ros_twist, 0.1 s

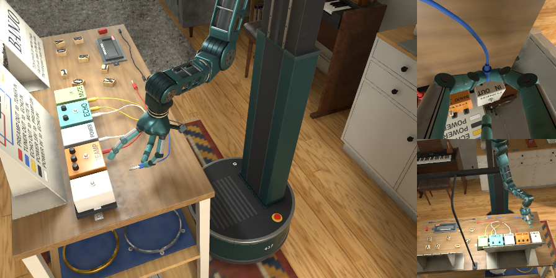R 496 188 898, 48 26 -84, 46 74 50, 61, tips 0 -9 149, 11 6 150, -82 47 147. Base. Camera 675 926 1668, -35 -65 -68, -89 46 1

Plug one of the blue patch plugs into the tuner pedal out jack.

twist: {linear: {x: 0.052, y: -0.001, z: -0.095}, angular: {x: 0.02, y: 0.03, z: -0.04}}
gripper: {position: 0.075}
thumb: {thumb_x: 0.000, thumb_y: 0.000, thumb_z: 0.000}
index: {index_x: 0.000, index_y: 0.000, index_z: 0.000}
middle: {middle_x: 0.000, middle_y: 0.000, middle_z: 0.000}
cmd_vel: {linear: {x: 0.000, y: 0.000}, angular: {z: 0.00}}
